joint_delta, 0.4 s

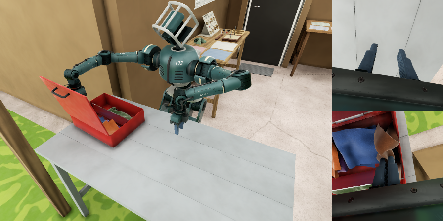R joints 99 47 -98 61 96 -92 15, 569 -392 132, 0 0 -100, -2 -100 0, 3. L joints 119 52 -121 109 105 -78 -39, 433 246 119, 0 -1 -100, -100 -1 0, 40. Torso joints 361. Base. Camera 1108 624 833, -66 -45 -60, -55 84 -2

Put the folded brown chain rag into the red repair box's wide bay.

R490487480543474522554497 B500500500
